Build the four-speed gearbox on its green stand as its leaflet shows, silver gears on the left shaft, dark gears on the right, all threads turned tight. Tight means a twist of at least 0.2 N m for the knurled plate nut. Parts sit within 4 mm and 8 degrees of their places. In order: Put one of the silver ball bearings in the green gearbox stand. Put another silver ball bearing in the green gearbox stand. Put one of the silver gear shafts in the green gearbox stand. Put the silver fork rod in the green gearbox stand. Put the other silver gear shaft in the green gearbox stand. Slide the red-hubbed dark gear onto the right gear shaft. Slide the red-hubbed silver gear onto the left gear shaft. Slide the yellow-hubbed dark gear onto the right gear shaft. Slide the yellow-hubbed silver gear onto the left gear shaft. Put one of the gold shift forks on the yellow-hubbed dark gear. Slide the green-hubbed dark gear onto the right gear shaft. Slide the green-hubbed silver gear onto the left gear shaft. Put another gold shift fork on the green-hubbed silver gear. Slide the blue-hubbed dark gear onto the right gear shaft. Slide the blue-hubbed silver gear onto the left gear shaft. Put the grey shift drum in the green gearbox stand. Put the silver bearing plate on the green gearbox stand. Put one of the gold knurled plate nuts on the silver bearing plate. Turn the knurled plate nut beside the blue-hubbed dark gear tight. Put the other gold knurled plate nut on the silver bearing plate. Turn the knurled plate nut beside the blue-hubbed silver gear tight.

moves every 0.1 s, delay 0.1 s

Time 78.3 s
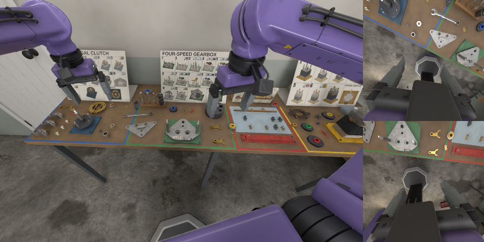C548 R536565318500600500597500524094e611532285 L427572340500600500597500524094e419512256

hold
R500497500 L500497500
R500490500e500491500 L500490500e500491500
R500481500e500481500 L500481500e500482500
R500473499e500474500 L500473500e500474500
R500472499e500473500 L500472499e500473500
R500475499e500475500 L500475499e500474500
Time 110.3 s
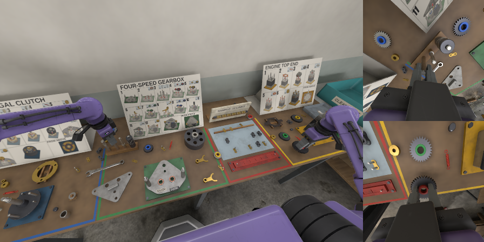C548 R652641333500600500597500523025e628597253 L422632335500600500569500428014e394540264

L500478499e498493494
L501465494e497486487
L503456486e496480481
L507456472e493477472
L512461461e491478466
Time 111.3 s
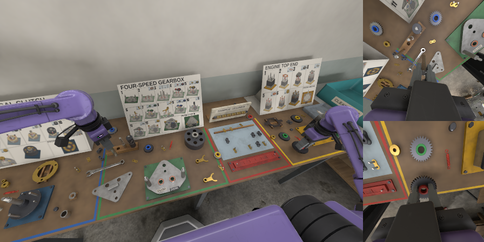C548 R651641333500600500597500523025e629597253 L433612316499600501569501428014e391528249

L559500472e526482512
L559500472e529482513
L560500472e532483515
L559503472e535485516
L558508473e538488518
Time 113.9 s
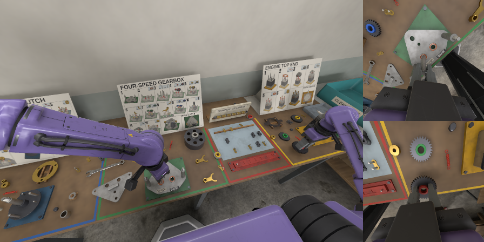C548 R651642333500600500597500523025e628597253 L481628293499600500569501428014e423519267

L500506500
L500506500
L500505500
L500503500
hold
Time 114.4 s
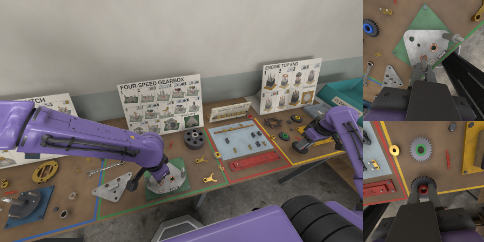C548 R651642333500600500597500523025e628597253 L481631293499600500569500428014e424520268

hold
L500501500500500500510
L500498500500500500509
L500489500
L498477501
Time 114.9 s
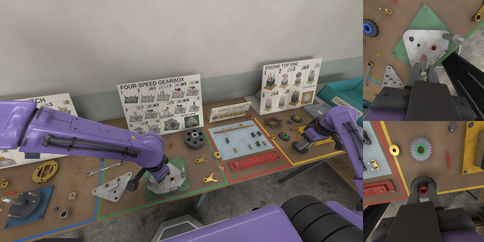C548 R651642333500600500597500523025e628597252 L481630293499600500569501428023e424520268

L489468508500501499500e477495484
L478466518500502499500e468500483
L464475530500504500500e463508488
L455487538500505500497
L449495543500505500500
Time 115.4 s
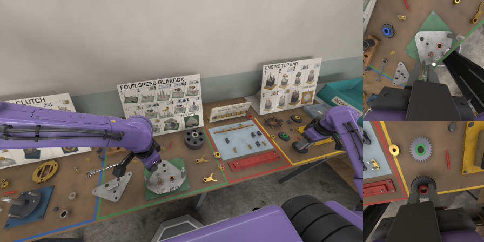C548 R651641333500600500597500523025e628597253 L473619301500600500567500426023e414519262

L448498544500505500500
L447498544500505501500e476520499
L448498543500505501500e479521501
L448498544500505501500e482521503
L448498544501505500500
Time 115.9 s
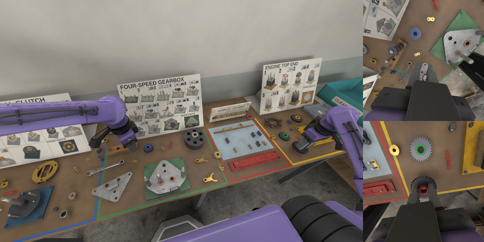C548 R651641333500600500597500523025e628597253 L448617322501600499560499420020e400529261

L449500543501505500500
L454503539501505500500
L467510528
L481516516
L492514506
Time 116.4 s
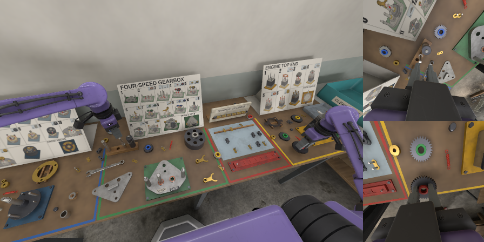C548 R651641333500600500597500523025e629597253 L432619336501600500556499417020e397535264

L498508502
hold
hold
hold
L499508500500500501500
L499516500e499508504
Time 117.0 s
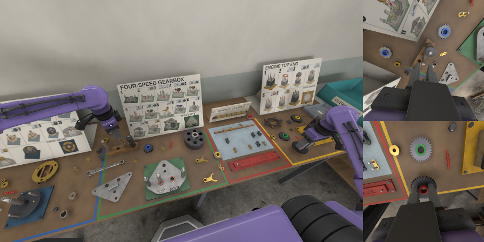C548 R651641333500600500597500523025e628597253 L431622337501600500556500417020e397537265

L498522499
L499522500
L499520499
L499516499
L499510499
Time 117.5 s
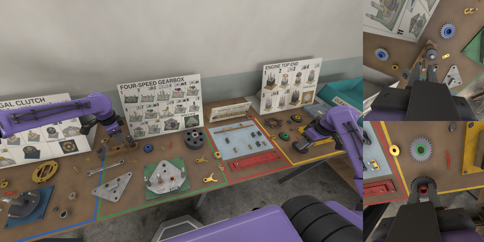C548 R651641333500600500597500523025e629597253 L430630337500600500556500417020e397541268

hold
L500501500
hold
hold
L500500500500500500480
hold
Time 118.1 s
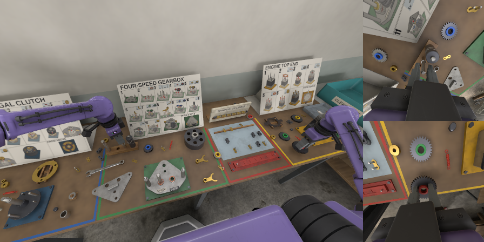C548 R651641333500600500597500523025e628597253 L430632337500600500556500417020e397542268

hold
hold
L499494500
L499483500
L500470496
L503458489e496481484
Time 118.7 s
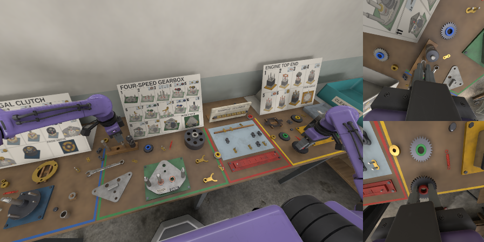C548 R651641333500600500597500523025e629597252 L430629337500600500556500417009e397541268

L506455476e492478476
L509458462e488476468
L519470455e492478470
L533483457e501480481
L548494464e513483497
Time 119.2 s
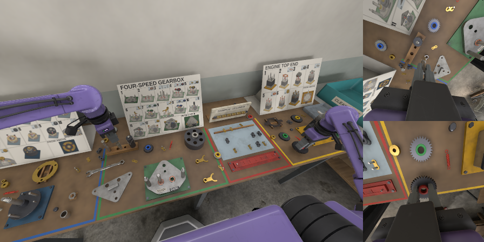C548 R651641333500600500597500523025e629597253 L437612322500600501556501417009e394530255

L559499472e522483509
L564500477e529484516
L564500479e534485518
L564502480e537487519
L563505480e540490520
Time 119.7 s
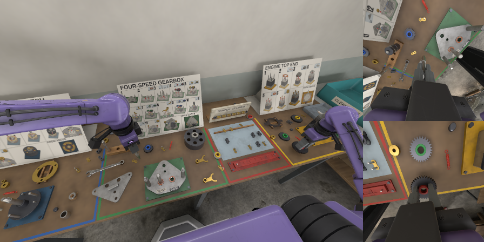C548 R651642333500600500597500523025e628597252 L460612312499600500556501417009e403524259

L559514481e540495522
L552526483e539501524
R500499500 L539532487e533507523
L523531492
L510523496
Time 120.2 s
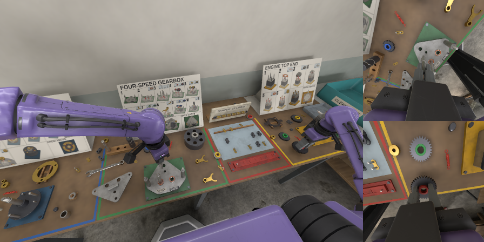C548 R651642333500600500597500523025e628597253 L482621305499600500556500417009e419522269

hold
hold
L500500500
hold
hold
L500501500
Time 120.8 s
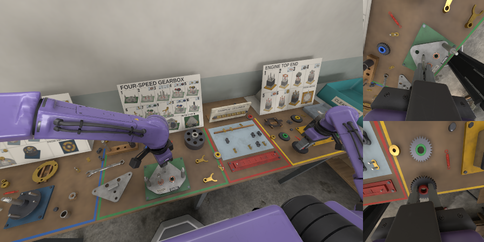C548 R651642333500600500597500523025e628597253 L484625305500600500556500417009e423524272

L500502500
L500504501
L500505501
L499505500
L499505500
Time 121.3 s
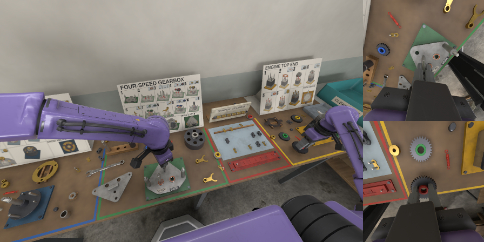C548 R651642333500600500597500523025e628597253 L484627305500600500555500417009e424525272

L499506500
L500507500
L500506500
L500506500
L500505500
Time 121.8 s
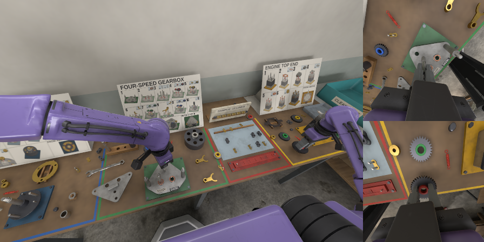C548 R651642333500600500597500523025e628597253 L484630305500600500556500417009e424525273

L500506500
L500505500
hold
hold
L500501500500500500510
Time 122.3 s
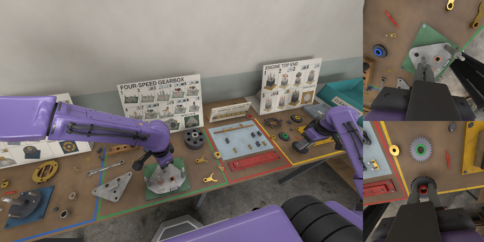C548 R651642333500600500597500523025e628597253 L484632305500600500556500417009e425526274

L500498500500500500509
L500488500
L497476500500500500510e490492490
L487467504500496499500e482489484
L474467509500491500500e475489480
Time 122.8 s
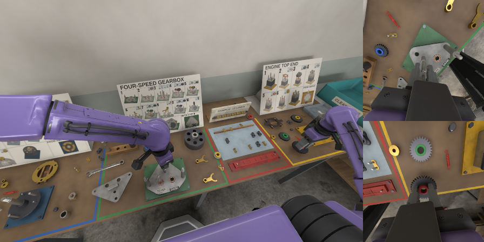C548 R651642333500600500597500523025e628597253 L484627305499600500556500417028e422524271

L457476516500484500500e471492479
L445487520500480500500e469497480
L439494522500477500500e469501482
L437497523500476500500
L437497523500475500500
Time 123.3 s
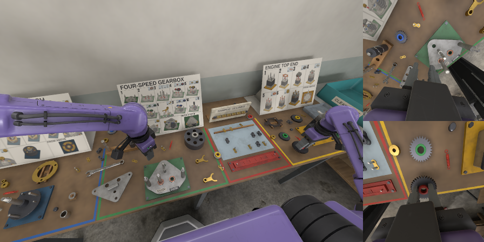C548 R651641333500600500597500523025e628597253 L464618313500600500575500434028e409522262

L436497523500476500500
L436497524500476501500e479506488
L436497524500476501500
L436498523500476501500
L437498523500476500500
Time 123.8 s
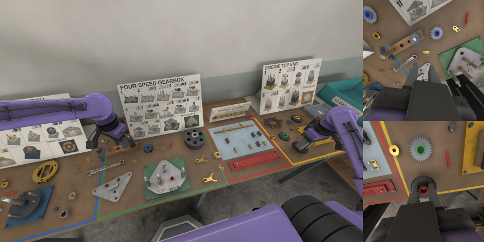C548 R651642333500600500597500523025e628597253 L439617323500600500593500463028e401524258

L440499522500477500500
L446501520500478500500e491511501
L461509514500485501500
L477515508500492501500
L491514504
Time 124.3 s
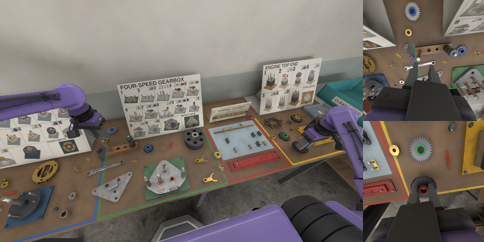C548 R651641333500600500597500523025e628597253 L415617332501600500600499495028e396528257

hold
hold
hold
hold
L499508499
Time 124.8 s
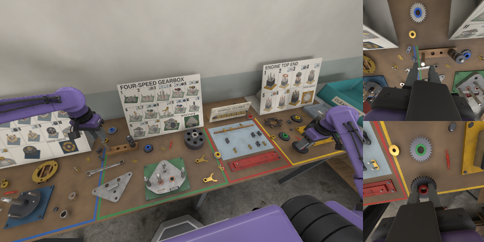C548 R651641333500600500597500523025e628597253 L412621333500600500600500497028e396530259

L499516499
L499523498
L499523498500499500500
L499520499
L499516499
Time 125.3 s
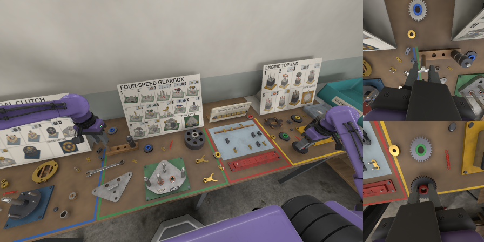C548 R651641333500600500597500523025e628597253 L412629332500600500600500498028e396533261

L500510500501500500500
hold
hold
hold
L500500499500500500472
hold
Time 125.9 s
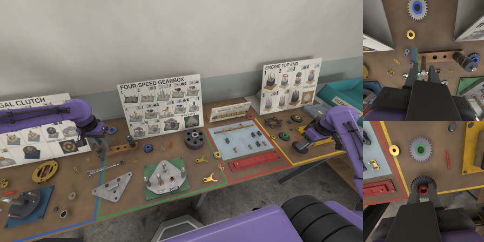C548 R651641333500600500597500523025e628597253 L412632332500600500600500498028e396534262

hold
hold
L499498500
L499490500e498498496
L500478500e498493492
L505465498e500486488
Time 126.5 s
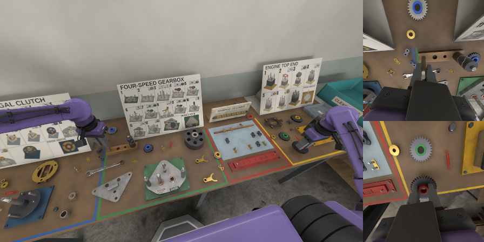C548 R651641333500600500597500523025e629597252 L412630332500600500600500498014e396533260

L513456494e504480485
L526456488e509476484
L538460483e513474485
L549470478e516475488
L555479475e519477491
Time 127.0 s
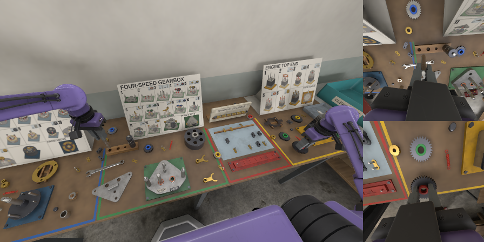C548 R651641333500600500597500523025e629597253 L419614329500600501600500498014e398525255

L558486473e521479494
L559488473e523480496
L559489474e525481497
L559489474e526482498
L559489474e528484498
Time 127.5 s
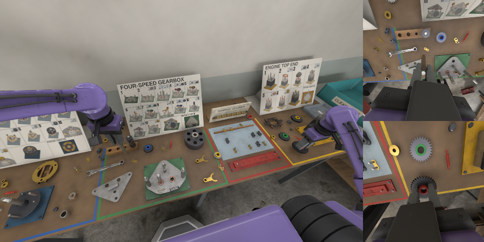C548 R651641333500600500597500523025e628597253 L444607318500600501600500498014e407515252

L559489473e529485498
L558489473e530486498
L559489473e532487499
L559491473e533489500
L558497474
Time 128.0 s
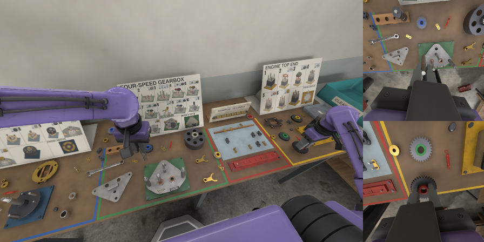C548 R651641333500600500597500523025e628597253 L469602307500600501600500498014e420508251

L549516478
L539535482
L527549487
L520551491
L512543494e523512521
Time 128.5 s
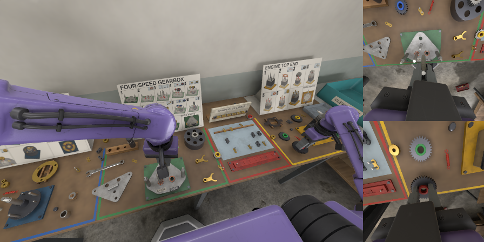C548 R651641333500600500597500523025e628597253 L489611298499600500600501498014e436507255

L506532496e515511517
L502518498
hold
hold
hold
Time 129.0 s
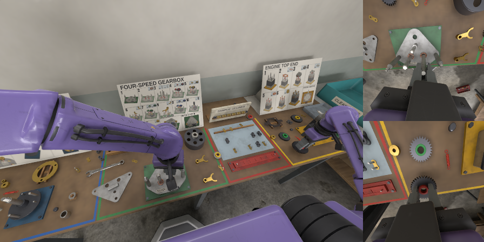C548 R651642333500600500597500523025e628597253 L493624296500600500600500498014e443511261

hold
L500501500
L500503500
L499504500
L499505499
L499505499
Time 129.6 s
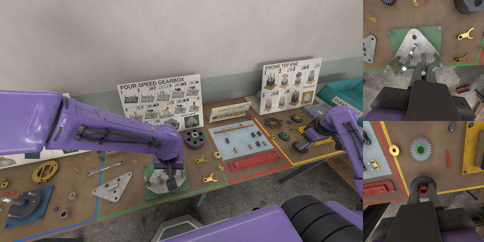C548 R651642333500600500597500523025e628597253 L493625296500600500600500498014e443512262

L500506499
L500506500
L500505500
L499505500
L499505500
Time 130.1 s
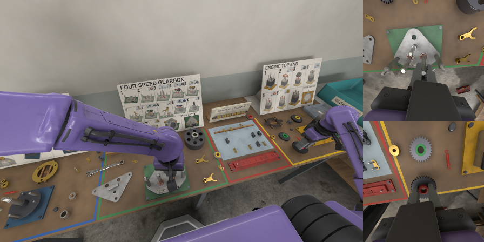C548 R651642333500600500597500523025e628597253 L493628296500600500600500498014e445513263

L499506499
L500506500
L500505499
L500505500
hold
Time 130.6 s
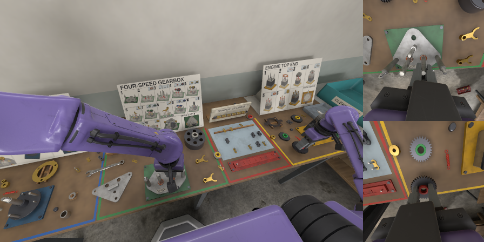C548 R651642333500600500597500523025e628597253 L493631296500600500600500498014e446514264

hold
hold
R492491499500498500500 L500501500500500500510
R483482499500497500500 L500501500500500500509
R468472498500495500500
R456468497500493500500e504491494 L499499499
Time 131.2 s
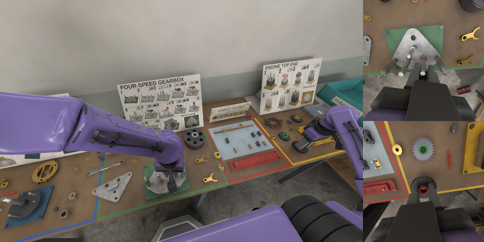C548 R649639332500600500597500525025e628597252 L493631296500600500600500498023e446514265

R444471495500491500500e503492494 L499490499
R438477494499490500500e503493496 L497479499
R434484494499489500500e503492498 L487469500
R433489494499489501500e503491502 L474466500
R431491494500489501500e503489506 L457475500
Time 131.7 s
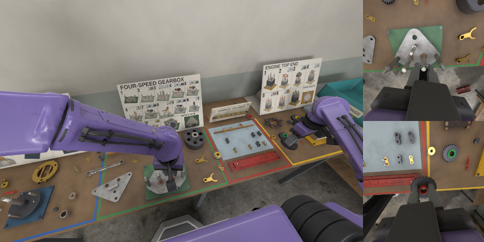C548 R626628331501600500593499537025e630593249 L492625296500600501600500498023e443511262

R431492494500489501500e503487511 L444486500
R431493494500489500500e504484515 L437496500
R431493494500488500500e503481522 L435498500
R431493494500488501500e502477527 L435498500
R431492494500489501500e500472534 L434497500
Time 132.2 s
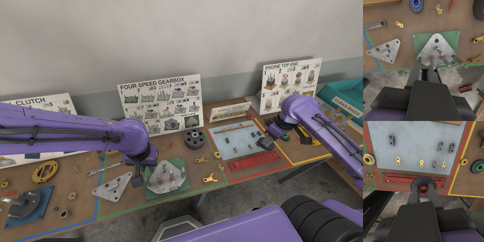C548 R597625329501600500585499552025e632587254 L469619296501600501600499498023e423508252

R432492494500489501500 L434497500
R432492494500489501500 L434497499
R432492494500489501500 L434497497e461511468
R432492493500489501500 L434497493e462513465
R432492491500489501500 L435498488e465514461
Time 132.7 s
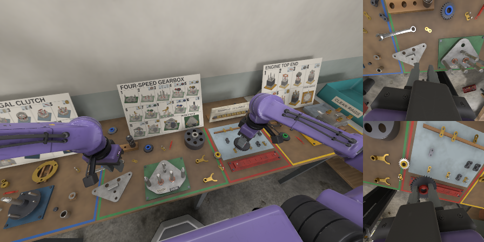C548 R567622326501600500575500566025e630571271 L441617296501600501600499498023e404511240

R434492488500489501500 L438499484e471514459
R446493487500491501500 L450499483e477514464
R460495488500493501500 L464499484499500501500e462535466
R471496489500494501500 L473499486e446566466
R474497489500495501500 L476500488e439594466
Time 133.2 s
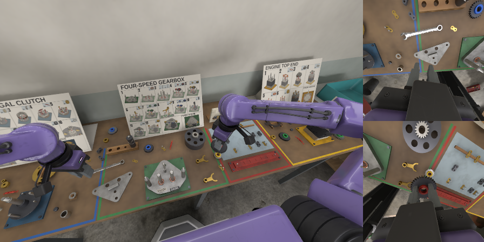C548 R542620322501600500564500576025e618550290 L417616291501600500600499498023e390519223

R471496488500495501500 L472501489e450608468
R466495484500494500500 L468501487e467616470
R463495481500493500500 L465501485e485614474
R459495477500492500500 L466500484e499595477
R452494473500491501500 L469501485e506562481
